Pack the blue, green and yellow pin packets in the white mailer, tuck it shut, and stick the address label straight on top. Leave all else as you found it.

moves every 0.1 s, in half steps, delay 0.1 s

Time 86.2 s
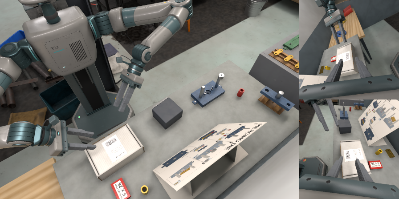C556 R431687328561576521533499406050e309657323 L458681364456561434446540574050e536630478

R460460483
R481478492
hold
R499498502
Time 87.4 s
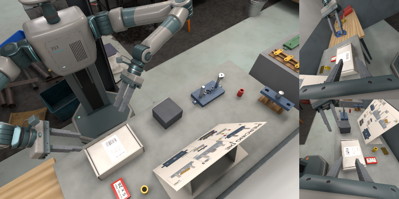C556 R423679324561577521533500406050e303654324 L458682364456561434446540574050e536630478

done
